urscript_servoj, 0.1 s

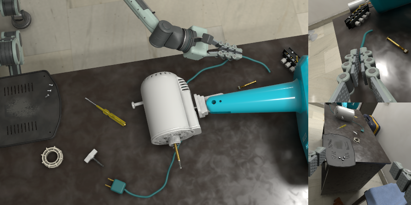R joints 52 41 1 132 -81 84 -5, 429 -99 963, 40 86 -31, 91 -35 21, 116. L joints 32 79 -28 57 -156 55 68, 464 947 694, 17 87 -47, 97 -22 -5, 4. Torso joints 118. Camera 1013 669 1976, -32 1 -95, 15 99 -4
servoj([0.9044, 0.7181, 0.0257, 2.3051, -1.4141, 1.4646, -0.0854]) # right
rq_move(0) # right
servoj([0.5532, 1.3874, -0.4930, 0.9870, -2.7226, 0.9619, 1.1792]) # left
rq_move(245) # left
set_torso([0.118])

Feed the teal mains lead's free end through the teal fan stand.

servoj([0.5546, 1.3460, -0.4910, 0.9389, -2.7623, 0.9463, 1.2482]) # left
rq_move(157) # left
